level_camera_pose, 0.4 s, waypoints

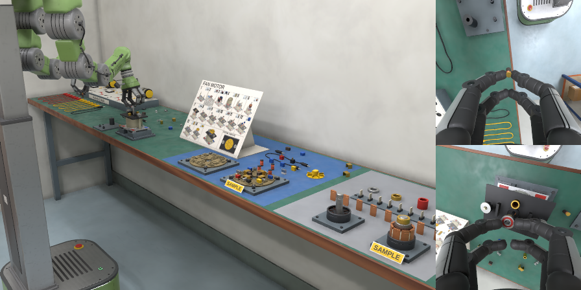R -410 502 2209, 22 97 -13, -77 26 58, 16, tips 19 -16 131, 18 16 131, -18 10 128, -18 -11 128. L -738 466 2429, 0 100 -1, -86 0 -50, 4, tips 19 10 146, 18 -10 146, -18 -4 145, -18 6 145. Base. Camera 641, 0 30 95, 100 2 0
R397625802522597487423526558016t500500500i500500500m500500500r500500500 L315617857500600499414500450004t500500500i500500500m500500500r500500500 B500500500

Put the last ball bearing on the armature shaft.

R397626802522597487423526558001t500505497i501494498m500501500r500499500 L315617857500600499414500450000t500486494i500519491m500516492r500483492
